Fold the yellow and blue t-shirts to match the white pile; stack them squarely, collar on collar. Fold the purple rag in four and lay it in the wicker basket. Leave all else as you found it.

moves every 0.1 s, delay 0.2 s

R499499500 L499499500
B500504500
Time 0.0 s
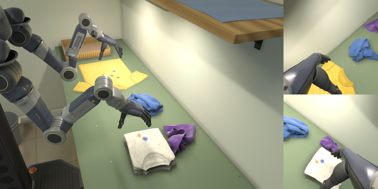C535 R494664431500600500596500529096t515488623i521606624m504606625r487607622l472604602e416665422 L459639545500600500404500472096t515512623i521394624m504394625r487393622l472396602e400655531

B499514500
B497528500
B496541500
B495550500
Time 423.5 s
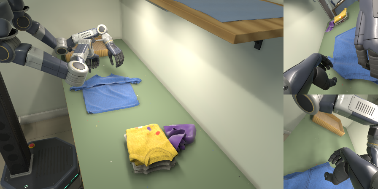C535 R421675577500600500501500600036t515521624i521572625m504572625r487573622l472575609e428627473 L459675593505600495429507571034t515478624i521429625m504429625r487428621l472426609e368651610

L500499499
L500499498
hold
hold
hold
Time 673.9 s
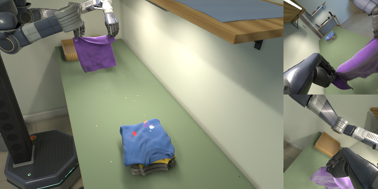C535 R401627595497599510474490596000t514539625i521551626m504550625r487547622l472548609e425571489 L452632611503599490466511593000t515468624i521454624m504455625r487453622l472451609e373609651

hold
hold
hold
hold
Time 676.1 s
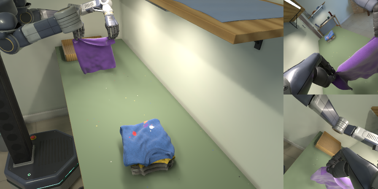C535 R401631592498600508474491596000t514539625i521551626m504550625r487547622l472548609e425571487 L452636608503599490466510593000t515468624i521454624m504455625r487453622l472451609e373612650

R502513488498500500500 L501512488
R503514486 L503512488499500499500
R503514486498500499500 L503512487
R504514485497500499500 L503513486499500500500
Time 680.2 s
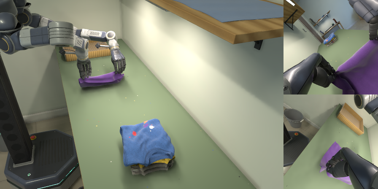C535 R416674544507596474475527593000t515539625i523550626m504550625r487547622l472548609e422580466 L466676564510595471468531590000t515468624i521454624m504455625r487453622l472451609e382635625

R504510487496500499500 L503508487498500499500
R504509487496500499500 L503507487497500499500
R503509488497500499500 L503508489
R502508488498500499500 L502507490499499499500
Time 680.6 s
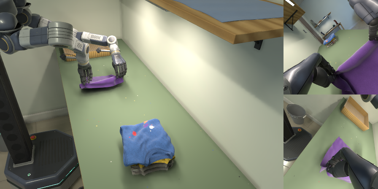C535 R418679537508594468476533591000t515539625i523550626m504550625r487547622l472548609e422580466 L468680558512594467468535588000t515468624i521454624m504455625r487453622l472451609e383636620

R502507489498500499500 L502506489
R501507491 L501506491499500499500
R501508494499500500500 L500506494
R500508497500500500500 L500506498501500500500
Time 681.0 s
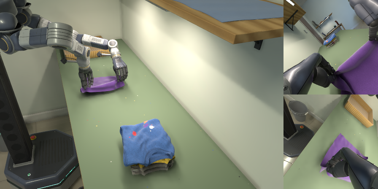C535 R420683532510593465476536590000t515539625i523550626m504550625r487547622l472548609e421581464 L469683553513593466468537587000t515468624i521454624m504455625r487453622l472451609e384637616

R499507500502500500500 L499507501502500501500
R499507502503500500500 L498507502503500501500
R498508503503500501500 L498507502503500501500
R498507503503500501500 L498506502503500501500
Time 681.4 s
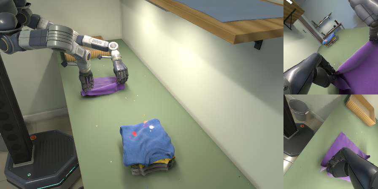C535 R420687531509594466476535591000t515539625i523550626m504550625r487547622l472548609e421584463 L470687553512594467468535588000t515468624i521454624m504455625r487453622l472451609e385637614

R498506503504500501500 L498506503504500501500
R498506503504500501500 L498505503504500501500
R498505503504500501500 L498505503504500502500
R498505503505500501500 L497504503505500502500
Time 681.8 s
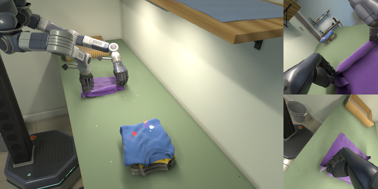C535 R420690532508596472475529592000t515539625i523550626m504550625r487547622l472548609e421589461 L469690554510596472468530590000t515468624i521454624m504455625r487453622l472451609e386636613

R498504503505501501500 L497504503505500501500e504493500
R498503503504500501500 L498503503503500501500e503493500
R498502502 L498501503502500501500e503497498
R498501502501500500500 L498500501
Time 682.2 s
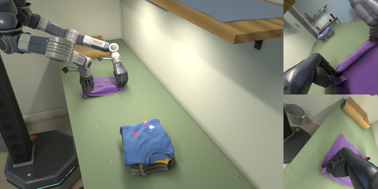C535 R419692534506597478475523594000t514539625i523550626m504550625r487547622l472548609e420593458 L469692555508597479467522592000t515468624i521454624m504455625r487453622l472451609e387634613

hold
R498499500
hold
hold
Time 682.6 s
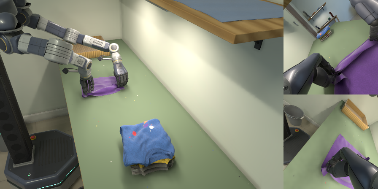C535 R419693534506598480475521595000t514539625i523550626m504550625r487547622l472548609e420594457 L469693555507598480467521592000t515468624i521454624m504455625r487453622l472451609e387634612

hold
L498499501
L497499502
hold
hold
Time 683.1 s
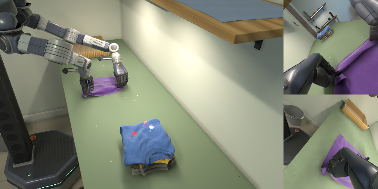C535 R419693534506598480475521595000t514539625i523550626m504550625r487547622l472548609e420594457 L468693556507598480467521592000t515468624i521454624m504455625r487453622l472451609e387634613

hold
L499500500502499501500t501487496i499504498m500500499r500498500l500498500
L499500499504499501500t500496499i500492502m500489501r499489501l499493501
L500501498506499502500t500507500i501479502m500479501r499479500l498481501
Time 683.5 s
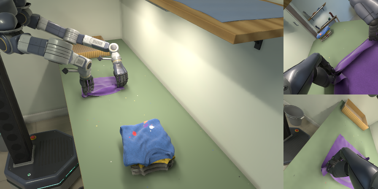C535 R419693534506598480475521595000t514539625i523550626m504550625r487547622l472548609e420594457 L468693556507598481466520592000t515468624i521454624m504454625r487452622l472451609e387634613

L500501497507498503500t500511501i500478502m500476502r500478500l500480500
L500501497507497503500t500512501i499479499m500484500
L500500498507497502500m500492500r501493499l501493499
L500501498507496502500i500495499l501495499
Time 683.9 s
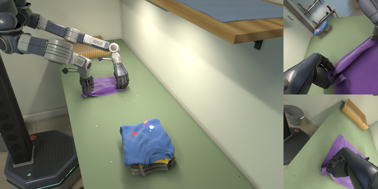C535 R419693534506598480475521595000t514539625i523550626m504550625r487547622l472548609e420593457 L469694555503600491463509592030t515476624i521433626m504430626r487430622l472430610e389631610

L502500498506495503500t500501500
L503500498505495503500
L503500499505494502500
L503499499504493501500
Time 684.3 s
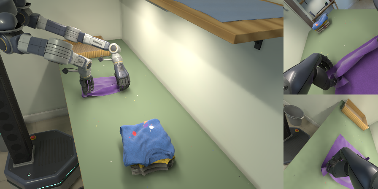C535 R419693534506598480475521595000t514539625i523550626m504550625r487547622l472548609e420593457 L470695554499600501457499590036t515479624i521428625m504428626r488427621l473426609e392628606

L503498499502493501500
L502499499501492500500
L503499499501492500500
L503499500501492500500
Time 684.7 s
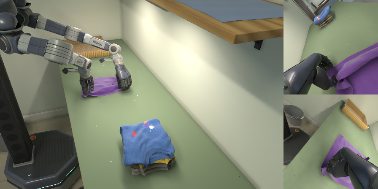C535 R419693534506598480475521595000t514539625i523550626m504550625r487547622l472548609e420593457 L472695554497600505447494584036t515479624i521428625m504428626r488427621l473425609e392626604

L503499499500491500500
L503499500500491500500
L503499501500492500500
L502499501500492500500
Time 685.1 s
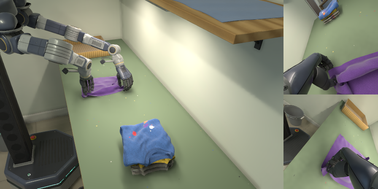C535 R419693534506598480475521595000t514539625i523550626m504550625r487547622l472548609e420593457 L474695553496600505436493576036t515479624i521428625m504428626r488427621l473425609e393626604

L502499501500492500500
L502499501500494500500
L501499501500495499500
hold
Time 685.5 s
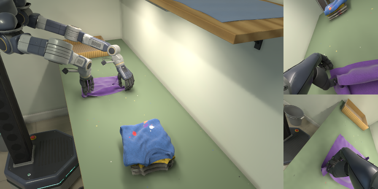C535 R419693534506598480475521595000t514539625i523550626m504550625r487547622l472548609e420593457 L476695553494600504428493569036t515479624i521428625m504428626r488427621l473425609e393626603

hold
hold
hold
hold
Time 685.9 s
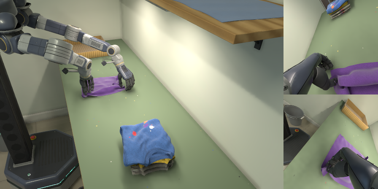C535 R419693534506598480475521595000t514539625i523550626m504550625r487547622l472548609e420593457 L476695554495600504426494567036t515479624i521428625m504428626r488427621l473425609e393626604

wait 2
R499500500502500500500 L499498501500499500500
R499501500504500501500 L500496501499498499500
R499501499505500502500 L500494502498498498500e501498506
R500502498507500502500 L500492503498497498500e499496510
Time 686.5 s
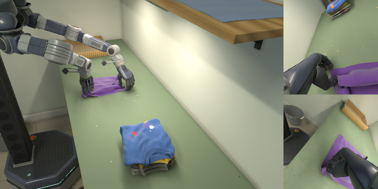C535 R419693534505598482475519595000t514539625i523550626m504550625r487547622l472548609e418595455 L477694554495600504425494566036t515479624i521428625m504428626r488427621l473425609e393626605

R500502498508500502500 L500490503498497497500
R499502498508500502500 L499489504498497497500
R499502498507500502500 L499488505498495498500
R500501499507500502500 L499486506498494498500
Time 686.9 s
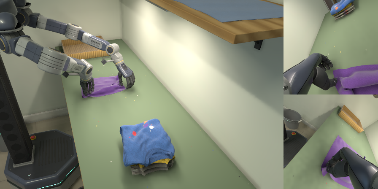C535 R419694534502600493474507596000t514539625i523550626m504550625r487546622l472548609e412603447 L477691554499600501423498563036t515479624i521428625m504428626r488427621l473425609e392625610

R500501498506500502500 L497483508499493498500
R500502498506500502500 L496482510499492498500
R500502499505501501500 L496485510499494499500
R500501499504501500500m501495498 L497489508499496500500
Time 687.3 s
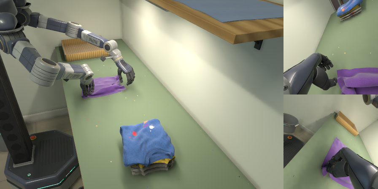C535 R419695533499600503474496597000t514539625i523550626m504550625r487546622l472548609e406611442 L477685557502600499417502555036t515479624i521428625m504428626r488427621l473425609e391623618

R500502499502500500500 L498494504
L499498501500499500500
hold
L499499500
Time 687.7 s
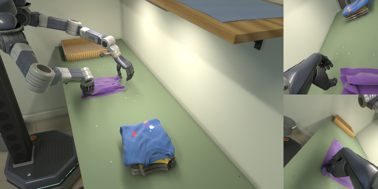C535 R419695533498600509475491596000t515539625i523550626m504550626r487546622l472548609e403614440 L476681560503600498414503550036t515479624i521428625m504428626r488427621l473425609e390622621

hold
hold
L500499500
hold
hold
